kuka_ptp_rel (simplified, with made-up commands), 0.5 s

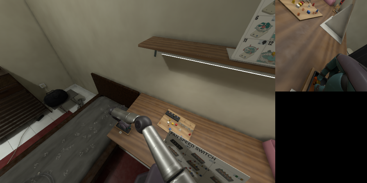R joints -59 93 41 32 127 -103 -9, 304 490 43, 0 -5 -100, 2 -100 5, 2, tips 14 33 124, 16 57 126, 7 44 68, -10 41 60, -21 41 55. Torso joints 805. Base. Camera 12 201 895, 62 38 -69, 52 -85 0

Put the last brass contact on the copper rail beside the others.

PTP_REL {A1 -0.31, A2 1.27, A3 -0.08, A4 -1.06, A5 -0.28, A6 0.51, A7 -0.25}
GRIP(0.0)
SET_thumb({thumb_x 1.9, thumb_y 0.8, thumb_z -0.2})
